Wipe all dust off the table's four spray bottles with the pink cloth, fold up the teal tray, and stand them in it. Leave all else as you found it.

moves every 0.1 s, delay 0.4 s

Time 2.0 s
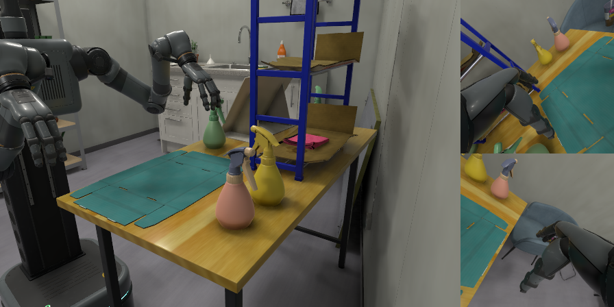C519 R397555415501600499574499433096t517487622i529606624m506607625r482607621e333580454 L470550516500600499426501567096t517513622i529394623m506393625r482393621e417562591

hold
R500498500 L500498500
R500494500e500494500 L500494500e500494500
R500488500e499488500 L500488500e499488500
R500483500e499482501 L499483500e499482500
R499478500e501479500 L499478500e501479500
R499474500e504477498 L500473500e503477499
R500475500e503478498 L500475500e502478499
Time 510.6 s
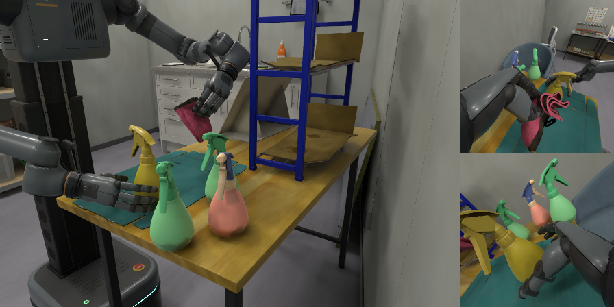C519 R441588439565534568573500431096t517479618i530613619m506615620r481614616e314537446 L473547480436576488482500598007t513474623i524452624m506450625r488454620e456511588

R504501505e504501500
Re501500500
hold
hold
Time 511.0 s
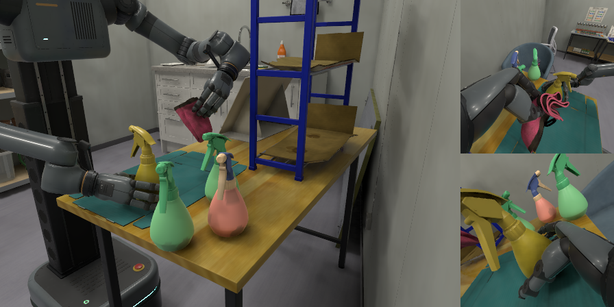C519 R446590445565534568573500431096t517479618i530613619m506615620r481614616e317538447 L473547480436576488482500598007t513474623i524452624m506450625r488454620e456511588

Rt500506503i500498502m500497502r500498502
Rt500511505i499492505m500492505r501492505
Rt500513505i499488505m500488504r501488504
Rt500512504i499486504m500488503r501486503
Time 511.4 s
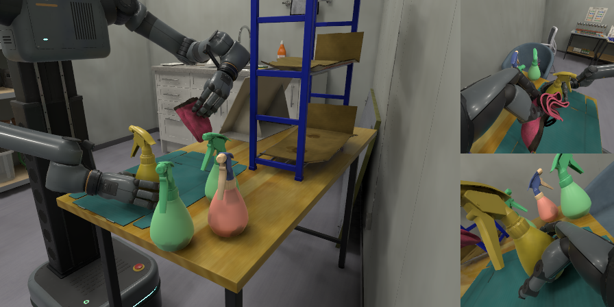C519 R447590446565534568573500431096t517479618i530613619m506615620r481615616e318538447 L473547480436576488482500598007t513474623i524452624m506450625r488454620e456512588

Rt500498500i499487502m500489501r501489501
Ri500503499m500488500r501488501
Rm500488500r501487500
Rm500488500r501488500
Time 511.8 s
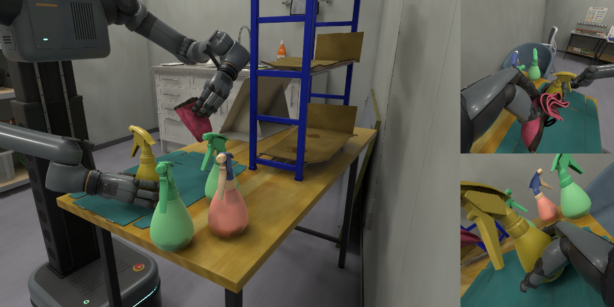C519 R447590446565534568572500431096t517489622i529601625m506603624r482605620e318538447 L473547480436576488482500598007t513474623i524452624m506450625r488454620e456512588

Rt500509502i500494501m500499500r500499500
R500500500t500525505i499484503m500498500
Rt501539505i498477503m500494500
Rt501535503i499481502m500489499r500497500
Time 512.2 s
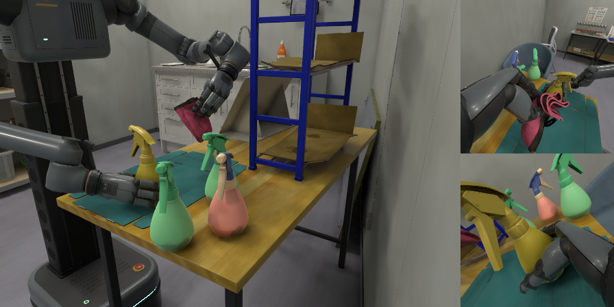C519 R447590446565535568573500431096t517486621i529603624m506593625r483591621e318538447 L473547480436576488482500598007t513474623i524452624m506450625r488454620e456512588

Rt500535502i499479499m500481498r501491500
hold
Rm500481498r501491500
Ri499485500m500481498r501491500
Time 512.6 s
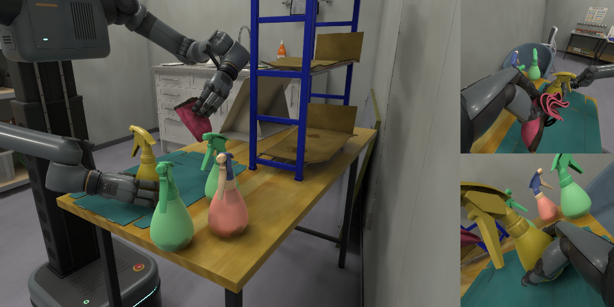C519 R447590446565534568573500431082t517496624i528594626m506596625r483593621e318538447 L473547481436576488482500598007t513474623i524452624m506450625r488454620e456511588

hold
R500498499 L498500500499500499500
R500489499 L491501501493501497500
R501478499502500499500 L482502503486502494500
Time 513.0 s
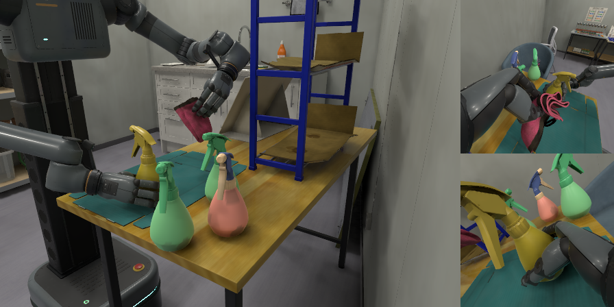C519 R447590446565535568573500431080t517495624i527589625m506595625r483591621e318538446 L473547481436576488482500598007t513474623i524452624m506450625r488454620e456512588

R500469500507499496500e492496497 L471504505479504491500t505479494i499511495m500508496r500501500
R500465499513499493500e495505514 L464505506474505489500t506475493i499514494m500509496r500501499
R501465497523498488500 L461506507471505488500t506472491i499516493m500510495r500502499
R501466495532498484500 L462505506470504487500t506469489i499518492m500511494
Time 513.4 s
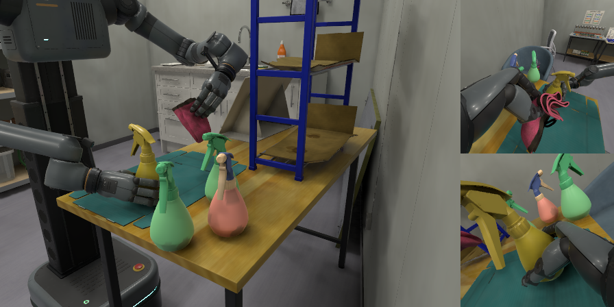C519 R447588446564534568573500431080t517495624i527589625m506595625r483591621e317537444 L471547480439577484483507598007t513474623i524452624m506450625r488454620e454512589

R502465495535498484500 L468501504470502487500t506465487i498519491m500512493
R504464497535496488500 L475496503471500488500t507462484i498521489m500513492r500502499
R507460500535494493500t501534502i499485500 L484490502471497488500
R509457503535493496500e504499494 L492482500471494489500
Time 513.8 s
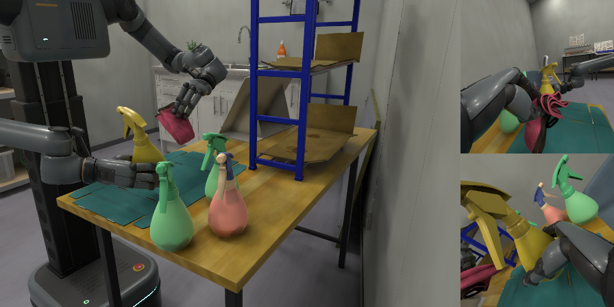C519 R447572445565507575575509434080t516495624i527589625m506595625r483592621e316539449 L456549482450575457494547588006t514474624i524452624m506450626r488455620e439521600

R510454505535493498500e501498492 L501475498471492490500
R511452505535492498500e501498492 L508470496471490491500
R511452506535491499500 L513469495472488492500
R510455506534492499500e502500499 L514470494474488492500
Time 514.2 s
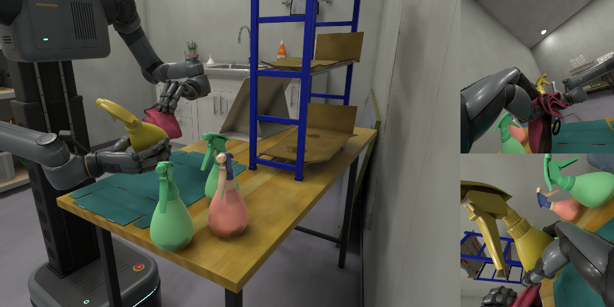C519 R449554444558458570581529449080t516495624i527589625m506595625r483592621e321542456 L448545482465558426504580560005t514473623i524451624m506450626r488456619e417531602

R507463506527494499500e502502506 L511474495479490494500e486510473
R505474504518496499500e502502505 L508481497485493496500t506467487i498521490m500513493e495506484
R503485502510497500500t501533502i499485501 L504490499491496498500t505475491i499516492m500510494r500499500e500503492
R501495501503499500500 L501497499497499499500t504482495i499512495m500508495r500498501e500501497
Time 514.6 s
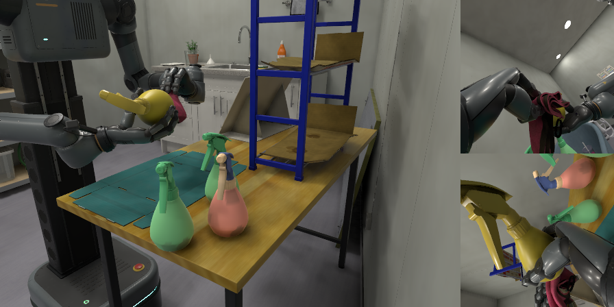C519 R454530446549423541587547485080t516495624i527589625m506595625r483592621e322541453 L453529480488521403511597519005t514472623i524451625m506450626r488457619e399541588

Lt504483496m500508496e500500499
hold
hold
hold
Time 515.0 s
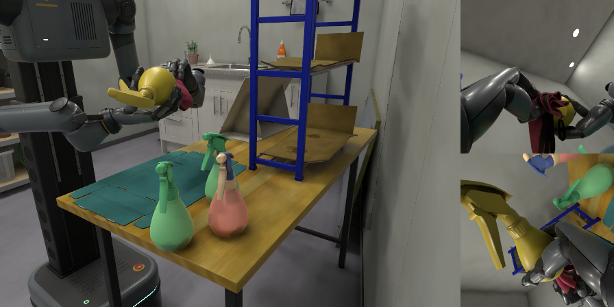C519 R455523447547417529587548498080t516495624i527590625m506595625r483591621e322542454 L456524479495507400514599506006t515472623i524449625m506449626r488456619e397542584

hold
hold
hold
Rt501532502i499484500
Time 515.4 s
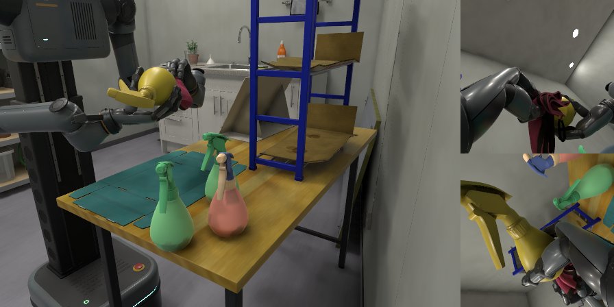C519 R455523447547417529588548497080t516495624i527590625m506595625r483591621e323542454 L456524479495507400514599506007t515473623i524450625m506450626r488455620e397542584

hold
hold
L499501487
L498502475e513502490
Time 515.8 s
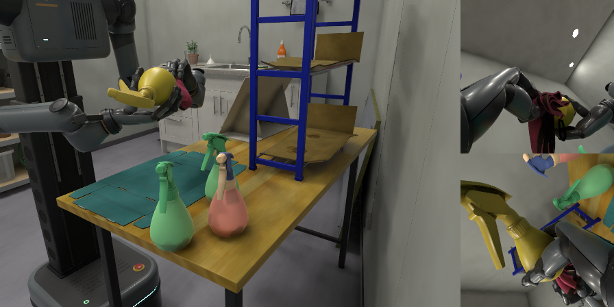C519 R455523447547417529588548497080t516495624i527590625m506595625r483591621e323542454 L456524479495507400514599506007t515473623i524450625m506450626r488455620e397542584

Rt501537501i499484500m500484498r500494500 L498502472e518501494
L498502477t504478494i499514494m500509495e514501494
Rt501539501i499482499m500483498 L499501483t504480494
L499500487t504482495i499512495m500508495
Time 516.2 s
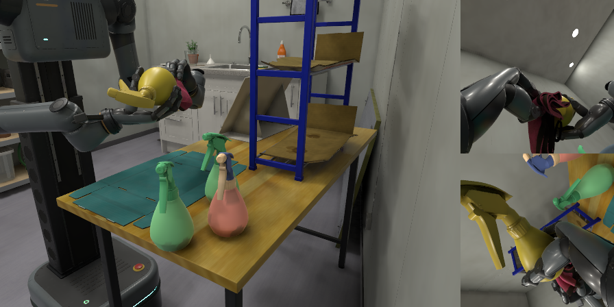C519 R455523447547417529588548497080t517495624i527590625m506595625r483591621e323542454 L455524473495507400514599506007t515473623i524450625m506450626r488455620e400543581

L499500493
hold
Lt504480494i499514494m500509495
Lt504477493i499516493m500510495r500501500
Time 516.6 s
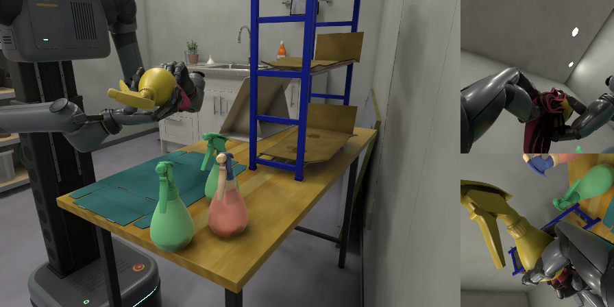C519 R455523447547417529587548497079t517498624i528590625m506596624r483593621e322542454 L455525465495507400514599506006t515473623i524450625m506450626r488455620e404543578

Lt505473491i499518492m500511494r500501499
L499499499t505470489i498520491m500512493r500502499
L497487499t506467487i498521490m500513493
L495473498t506464485i498522489m500514492r500502499
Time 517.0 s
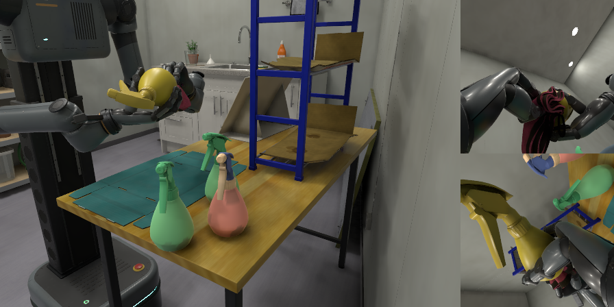C519 R455523446547417529587548497079t517498624i528590625m506596624r483593621e322542454 L455525465495507400514599506006t515472623i524450625m506449626r488455620e404544578

L484478499
L473494501t506467487i498520490m500513493r500501499
L473514502t507464485i498523488m500514492
L482530501
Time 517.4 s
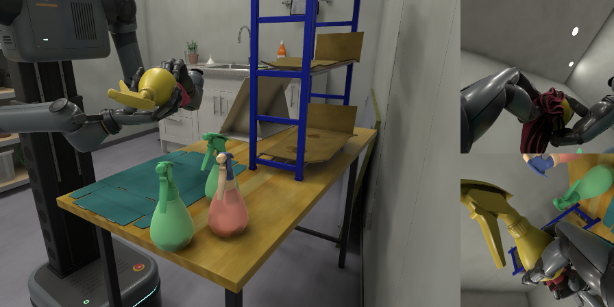C519 R455523446547417529588548497079t517498624i528590625m506596624r483593621e323542454 L454519464495507400514599506005t514472623i524451624m506450626r488456619e405543579

L498537501
L513537500
L525524499
L531506498
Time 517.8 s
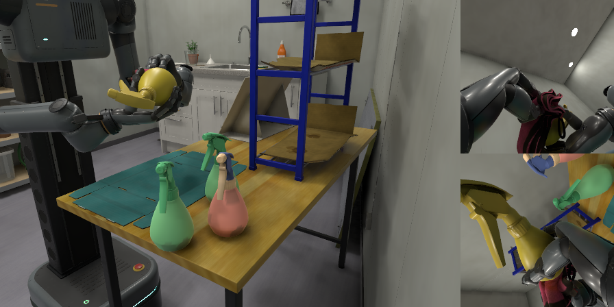C519 R455523447547417529588548497079t517498624i528590625m506596624r483593621e322542454 L445521465495507400514599506005t514472623i524450625m506450626r488456619e399543581

L526485498t506466486i498522489
L517469498t505473491i499518492m500511494r500499501
L500463498t504479494i499514494m500509495
L485464498t504483496i499512495m500508496r500498501
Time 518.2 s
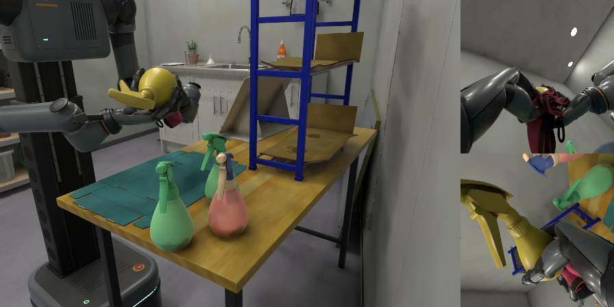C519 R455523447547417529588548497079t517498624i528590625m506596624r483593621e323542454 L452533465495506400514599506005t514472623i524450625m506450626r488456619e399544576

L474477499t504482495i499512495
L468494501
L472515502t504478494i499513495m500509495r500501500
L482531501t505474492i499515493m500510494
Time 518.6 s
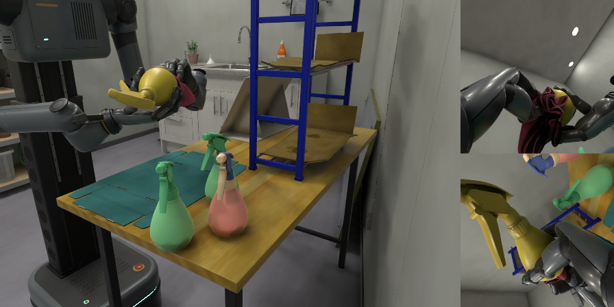C519 R455523447547417529588548497079t517498624i528590625m506596624r483593621e323542454 L456521464495507400514599506006t514473623i524450625m506450626r488455620e405544575

L499537500t505471490i499517492m500511494r500502499
L514536500t506468488i498520490m500512493
L526523499t506465486i498522489m500513492
L531506498t506464485i498523488m500514492r500501499
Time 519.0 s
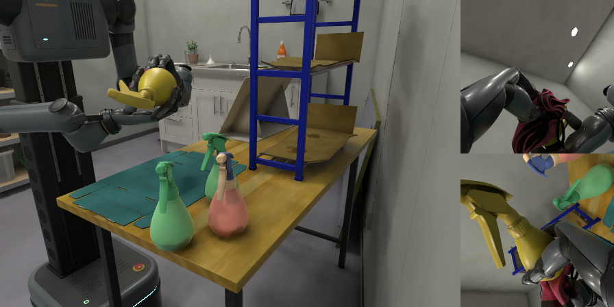C519 R455523447547417529588548497079t517498624i528590625m506596624r483593621e322542454 L444524464495507400514599506006t514473623i524450625m506450626r488455620e395543579

L527485497
L517469497t506469488i498520490m500512493
L501462497t505474491i499517492m500511494r500499501
L485463498
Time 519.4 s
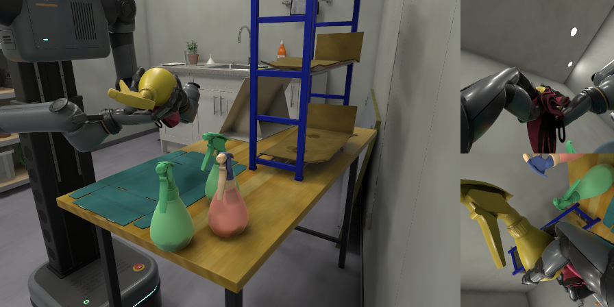C519 R455523447547417529588548497079t517498624i528590625m506596624r483593621e323542454 L454533464495506400514599506005t514472623i524450625m506450626r488456619e400545573

L473477499t505471489i498520491m500512493
L467494500t506468487i498522489m500513492r500501499
L472514501t506465485i498524488m500514492r500502499
L481530501
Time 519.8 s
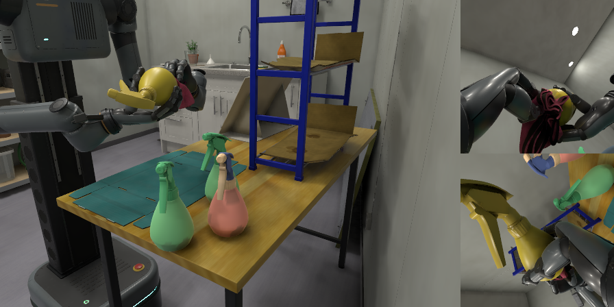C519 R455523446547417529588548497079t517498624i528590625m506596624r483593621e323542454 L455519463495507400514599507006t514472623i524449625m506449626r488456619e403544574

L497537501
L512536500
L524523499
L531506498
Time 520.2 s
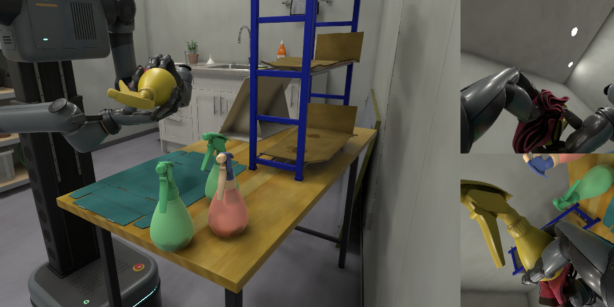C519 R455523446547417529588548497079t517498624i528590625m506596624r483593621e322542454 L445524464495507400514599506005t514472623i524450625m506450626r488456619e394544577

L526486497t506466486i498522489
L516470497t505473491i499518492m500511494r500499500
L500462497t505476493i499516493r500499501
L485461497t505472490i498518491
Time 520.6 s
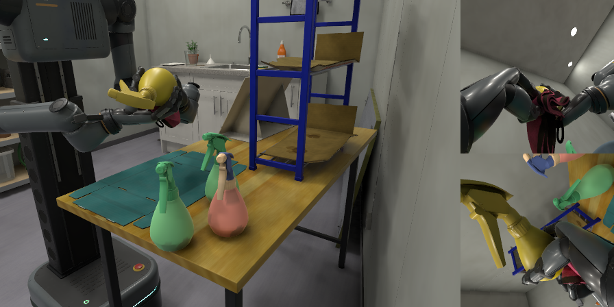C519 R455523447547417529588548497079t517498624i528590625m506596624r483593621e323542454 L454533463495506400514599506005t514472623i524450625m506450626r488457619e399545571

L472476499t506469488i498520490m500513493r500501500
L467494501t506465486i498522489m500514492
L472514501t507464485i498523488
L480530501r500501499
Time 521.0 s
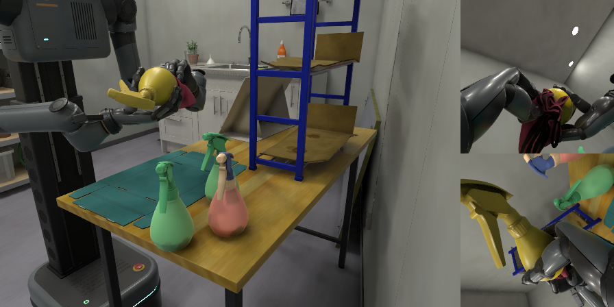C519 R455523446547417529588548497079t517498624i528590625m506596624r483593621e323542454 L457521462495507400514599507006t514472623i524450625m506449626r488456620e403545572

L496538500
L512537499
L525523499
L531506498
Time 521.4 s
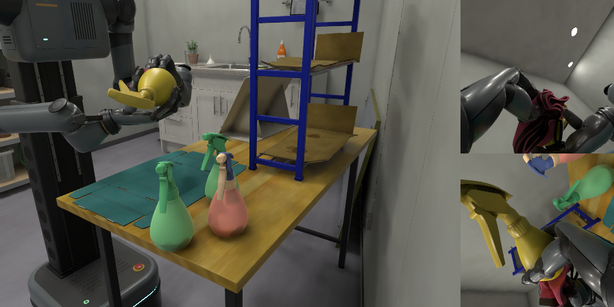C519 R455523446547417529588548497079t517498624i528590625m506596624r483593621e322542454 L445522463495507400514599507005t514471623i524450625m506449626r488456620e394544575

L526485497
L517470497t506466486i498522489
L508473498
L501486498t507465485i498523488
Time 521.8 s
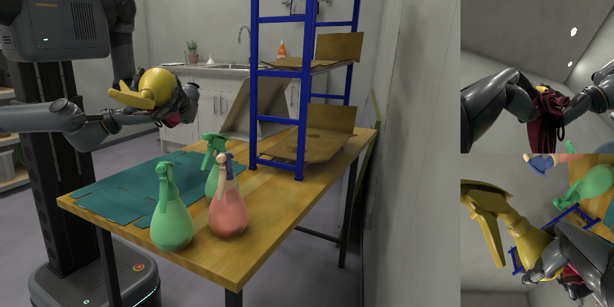C519 R455523447547417529588548497079t517498624i528590625m506596624r483593621e323542454 L454533463495507400514599506005t514472623i524450625m506450626r488457619e398545570

hold
hold
hold
hold
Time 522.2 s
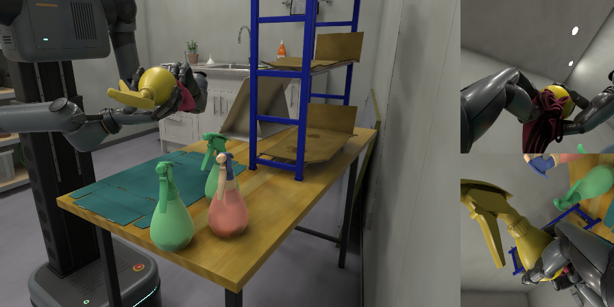C519 R455523446547417529588548497079t517498624i528590625m506596624r483593621e323542454 L459525462495508400514599507005t514471623i524450625m506449626r488457619e402545570

hold
hold
R498505496493499503500 L499499505e503499508
R495511490484498506500 L499499511e503498513
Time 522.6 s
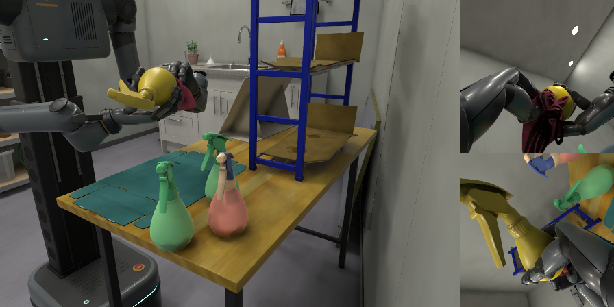C519 R455523446547417529588548497079t517498624i528590625m506596624r483593621e323542454 L459525462495508400514599507005t514471623i524450625m506449626r488457619e402545570

R492518482475497509500 L501502514500502499500t506468487i498522489m500513492
R491522476469497512500 L502505515500504498500t505475492i499517492m500511494r500499500
R491526474465497513500 L504508514500507498500t504482495i499513494m500509495r500498501
R491526477464497512500 L505512512500509497500t504483496i499513495m500508496
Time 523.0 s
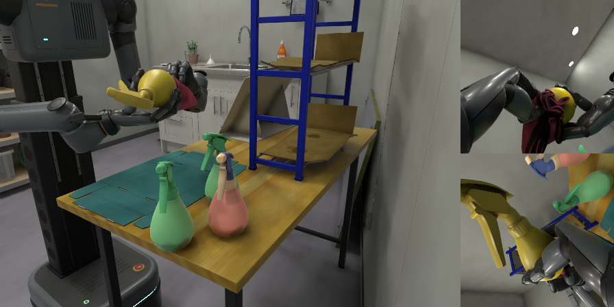C519 R454525445549420535586550494079t517498624i528590625m506596624r483593621e322541453 L459524464495507400514599506005t514471623i524450625m506449626r488457619e403545571

R492529485464499510500 L509519506502512497500t504481494i499514494m500509495
R494531494465500506500 L510524498505515498500t503482496i499513495m500508496
R497533505468501502500e498487487 L510524493508515499500t504479494i499515494m500509495
R498534511470502499500e500493493 L507521492509512501500t504475492i499517493m500510495r500501500
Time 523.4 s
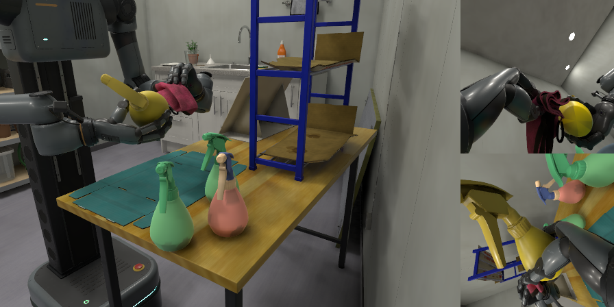C519 R451538436558460571577556469079t516498624i528590625m506596624r483593621e316528430 L460528470486508401518598505006t515472623i524449625m506450626r488455620e407544575

R498529513476502498500e500497497 L504515494509508502500t504476492i499515493
R498522512483502498500e502498497 L502510496508504503500t504479494i499513494m500509495
R499518510485501498500e504495493 L501507496507503503500t504481495i499511496m500508496r500499500
R499518510486501498500e501505505 L501507496507502503500
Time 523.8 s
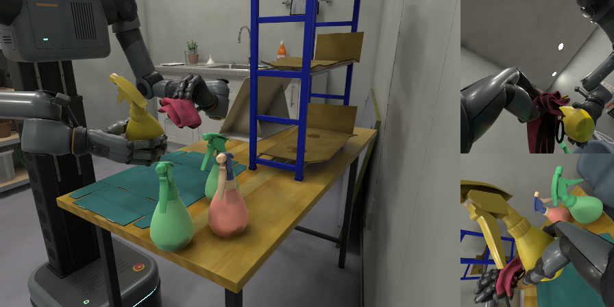C519 R449552435560496580574540446079t516498624i528590625m506596624r483593621e315523424 L463537469468516407521597509006t515473624i524450625m506450626r488455620e419542571

R499523511484501497500e496523527 L497508496509503504500
R498534515480502497500e496534543 L488512498512505505500
R498540514480502497500e501528536 L481514501514506506500
R499538510486501498500 L481513501514506506500
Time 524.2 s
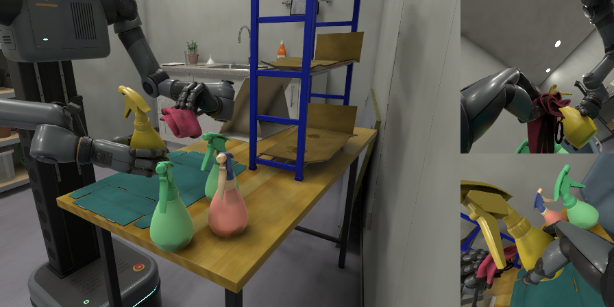C519 R449563440562515577574521436079t516498624i528590625m506596624r483593621e316522423 L464542467461525411518597519007t515474624i524451624m506450626r488455620e425540570

R499534504493501499500e513501496 L484511500512505505500
R499527500e514497492 L487509500509504504500
R499519500e512497492 L487508497506503503500
R499511500e508497494 L487508492503502501500
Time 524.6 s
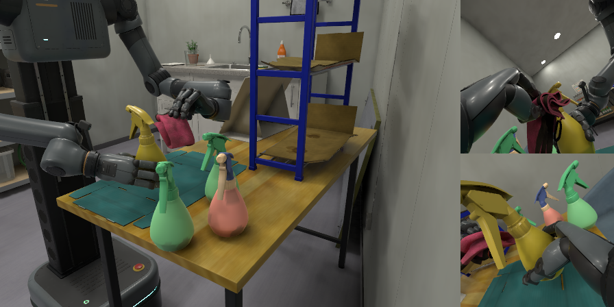C519 R449580446565533568573498432079t516498624i528590625m506596624r483593621e317532435 L457548467451538422511592538007t514474624i524451625m506451626r488455620e427539574

R499507500t503537500m500481499r500494501e505499497 L486510485m500507496
R500505499e503500499 L484512480
R500504499e502500500 L483513478
R499504500e502500499 L484512480
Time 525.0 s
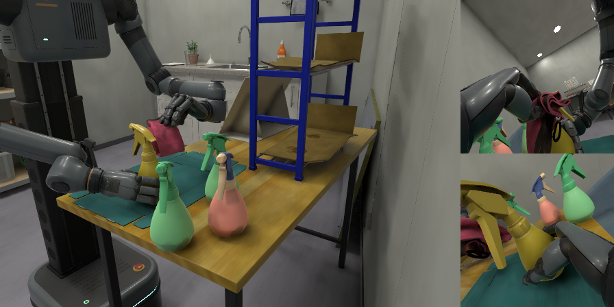C519 R449589446566534567572497431079t516498624i528590625m506596624r483593621e322531431 L451553465445543428509588546007t514474624i524451625m506451626r488455620e426539574

R499505500t499536500i498480500m500480498e502500499 L487510483
Re502500499 L491507488
R499504501t496536500 L494504492
Lt504477493i499514494m500508495
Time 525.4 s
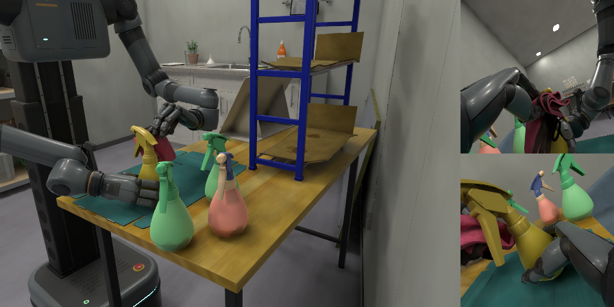C519 R449590446566534567572497431078t519499625i528591624m506596625r483593621e323531431 L445557457445543428509588546007t514474624i524451625m506451626r488455620e425540570

Lt505474492i499516493m500509495r500501500
L499501498t505470490i499517492m500510495
Rt496536500i499480500 Lt506467488i498519491m500511494r500502499
Lt506464485i498521489m500512493r500502499
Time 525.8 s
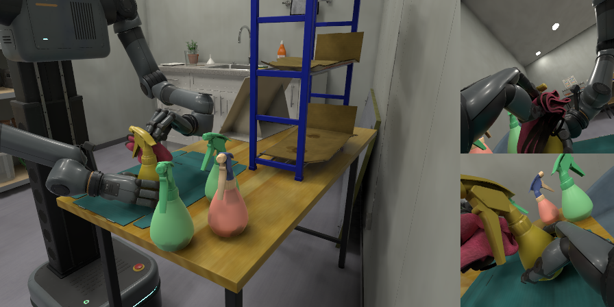C519 R449590445566534567572497431078t519499625i528591625m506596624r483592621e323530430 L442560453446543428510588546006t514474624i524451625m506451626r488454620e424541566

Rt495536500i499480500r501495500 Lt507463485m500513493
R500506502499500501500
L493501503i498522489
L483501511
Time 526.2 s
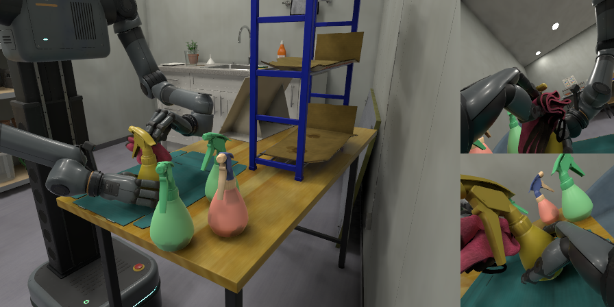C519 R449590445566534567572497431078t519498625i528591625m506596624r483593621e323530430 L442560453446543428510588546006t514473623i524451624m506451626r488456619e424541566

Rt494537500i499480500 L476501516
L474500518
L487500508
L508500493
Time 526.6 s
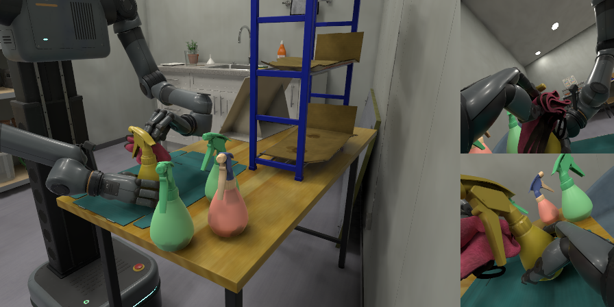C519 R449590445566534567572497431079t518498624i528591625m506596624r483593621e323531431 L440560454446544428510588546005t514473623i524451624m506451626r488456619e423541567

L522500482
L526501479t506470489i499517492m500510494
L513500489t504476493i499514494m500508495r500499500
L492500503t505472491i499516493m500509495
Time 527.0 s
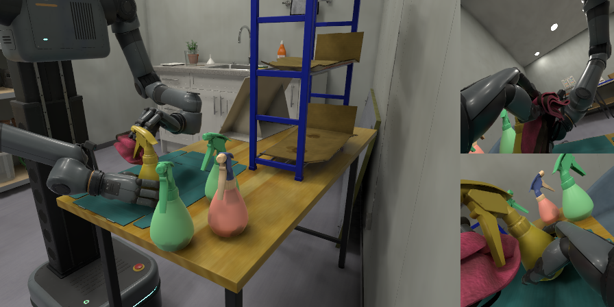C519 R449590446566535567572497431079t517498624i528591625m506596624r483593621e323531432 L433560459446543428510588546005t514473623i524452624m506451626r488456619e416542575

L478501514t506469489i499518491m500511494
L474501518t506466487i498520490m500512493r500501500
L487500508t507463485i498522489
L507500493
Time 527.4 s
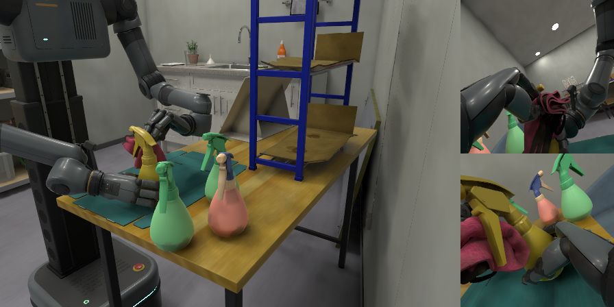C519 R449590445566534567572498431079t517498624i528591625m506596624r483593621e322531431 L440560454445543428510588546006t514473623i524451624m506451626r488456619e422541567

L521500482t506466487i498520490
L525501479t505473491i499515493m500509495r500499500
L513501489t504480494i499511495m500507496r500498501
Rt494537499i499480500r501495500 L492501503t505476493i499514494m500508496r500499500
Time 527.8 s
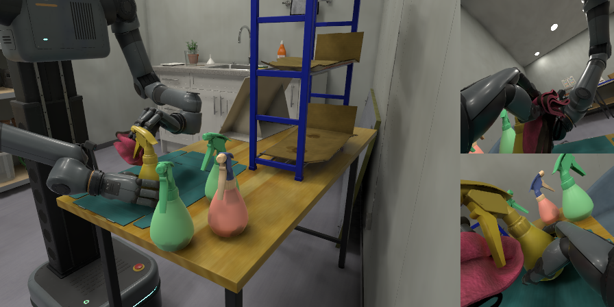C519 R449590446566535567572497431079t516498624i528591625m506596624r483593621e323531432 L434560458446543428510588546005t514473623i524452624m506451626r488457619e417542572

L478501514t505473491i499517492m500510494
L473501518t506469489i498519491m500511494r500501499
L486501509t506466487i498520490m500512493
L508501493t507463485i498522489m500513493r500501500
